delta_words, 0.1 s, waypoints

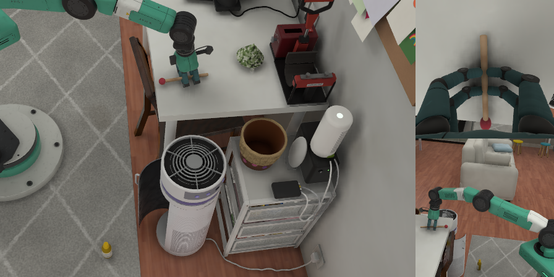R 83 1307 1089, 14 99 5, 32 0 -95, 5, tips 18 -10 130, 18 11 131, -18 10 129, -18 -10 129. Camera 1982, 10 83 54, 99 -11 0

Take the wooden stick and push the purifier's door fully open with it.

R up 31 tipnear 2 cw 1 tipright 8 close 5t500516488i500473478m500475482r500524482
